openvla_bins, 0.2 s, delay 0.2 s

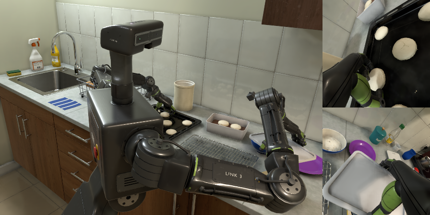R 421 138 970, -2 92 39, 95 -11 30, 96, tips 16 -26 115, 22 120 115, 4 120 117, -12 120 114, -28 112 97. L 22 47 1580, -2 87 50, -99 -8 10, 32, tips 15 -14 109, 16 -78 108, 6 -44 65, -10 -41 58, -21 -40 52. Base. Camera 1575, 3 -92 -40

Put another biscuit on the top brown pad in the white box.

128 128 128 128 128 128 255 128 128 128 128 128 128 128 128 128 128 128 128 128 128 128 138 106 113 128 130 127 46 128 128 128 128 128 128 128 128 128 128 128 128 128 127 127 128 128 128
